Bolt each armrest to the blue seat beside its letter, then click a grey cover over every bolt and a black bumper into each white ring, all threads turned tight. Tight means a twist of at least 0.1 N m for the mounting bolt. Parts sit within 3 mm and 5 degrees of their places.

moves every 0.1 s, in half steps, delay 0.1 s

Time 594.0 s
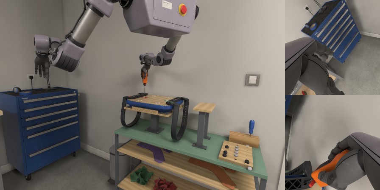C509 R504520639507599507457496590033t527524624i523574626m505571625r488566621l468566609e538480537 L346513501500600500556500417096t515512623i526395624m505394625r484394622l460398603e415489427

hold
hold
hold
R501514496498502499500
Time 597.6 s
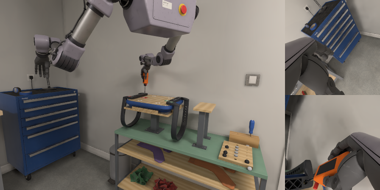C509 R505521639507599507459497591036t511520624i522569625m505571625r487573622l468566609e537480537 L346513501500600500556500417096t515512623i526395624m505394625r484394622l460398603e415489427

Rt515550477i498479493m500487495r500490497
Rt516550476
Rt517550476r500491498
hold
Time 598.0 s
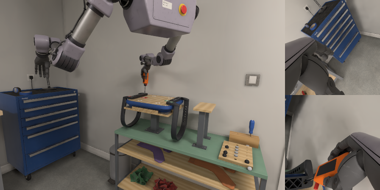C509 R505521639507600507457497590036t513520624i522569625m505571625r487573621l468566609e538480538 L346513501500600500556500417096t515512623i526395624m505394625r484394622l460398603e415489427

R500500500500502500500t517551475
R498500499500494500500
R498500499500488500500
R498500499500484500500
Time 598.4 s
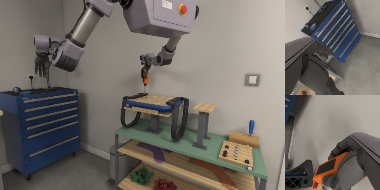C509 R505521639507600507451497587036t517520624i523571625m505571625r487572621l468566609e539480538 L347513501500600500556500417096t515512623i526395624m505394625r484394622l460398603e415489427

R498500499500484500500
R499500497502484501500i498475492r500493498
R499500497501484503500t510548476m499487495r500493498
R498500499499482502500
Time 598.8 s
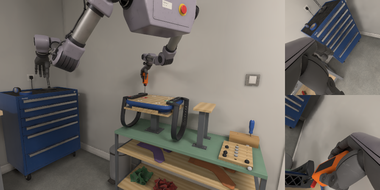C509 R505521638505600508439497579035t524522624i523573626m505571625r487569621l468566609e541479539 L346513501500600500556500417096t515512623i526395624m505394625r484394622l460398603e415489427

R498500499500482500500i497472491r500494499
R499500497500482500500
R501500498500482500500
R503500499500482500500t503545478i497470490r500496499
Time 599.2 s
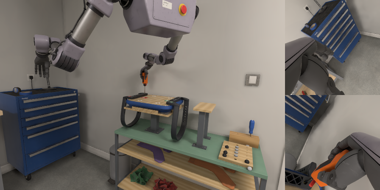C509 R505521638504600509427497568033t529524623i523574626m505570625r488566620l468566609e543478541 L346513501500600500556500417096t515512623i526395624m505394625r484394622l460398603e415489427

R503498499500484500500
R501494498t499543479r500497499
R500484500
R499464502
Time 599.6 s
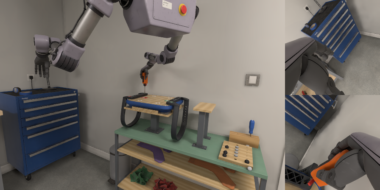C509 R505521637503600509422497563032t531525623i523574626m505570625r488564620l468566609e544477542 L346513501500600500556500417096t515512623i526395624m505394625r484394622l460398603e415489427

R499450504500500500500
R500460504499492497500t496543479r500498500
R501482498497484497500
R500480500496476499500t494543479
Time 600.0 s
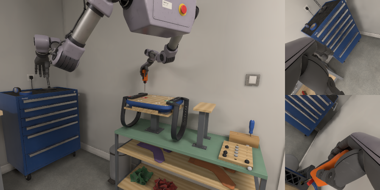C509 R505514638504600509419498558032t532525623i523574626m505569625r488563620l468566609e544474544 L346513501500600500556500417096t515512623i526395624m505394625r484394622l460398603e415489427

R500472500497468501500
R500462496501464503500
R492464477501472503500t495543480r500497499
R468476449502490501500
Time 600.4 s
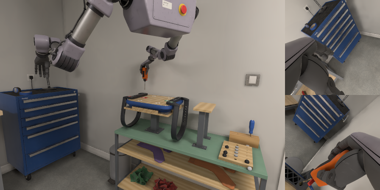C509 R504507636501600510408497538032t530525623i523574626m505570625r488564620l468566609e546471547 L346513501500600500556500417096t515512623i526395624m505394625r484394622l460398603e415489427

R452496430500510500500t494543479
R452510430499528502500
R461514446499536502500
R466516455500538500500
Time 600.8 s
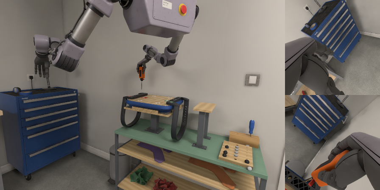C509 R495508623502600510415497552033t527524624i523574626m505570625r488565621l468566609e543484535 L346513501500600500556500417096t515512623i526395624m505394625r484394622l460398603e415489427

R471522463500534500500
R485530479500524500500
R494532493500514500500
R498518499
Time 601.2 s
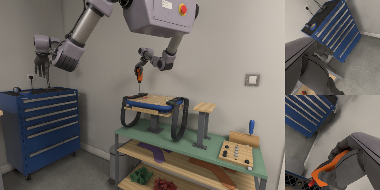C509 R492514617503600509426497567033t527524624i523574626m505571625r488566621l468566609e539489527 L346513501500600500556500417096t515512623i526395624m505394625r484394622l460398603e415489427

Rt495544479
hold
hold
R502506494503498499500
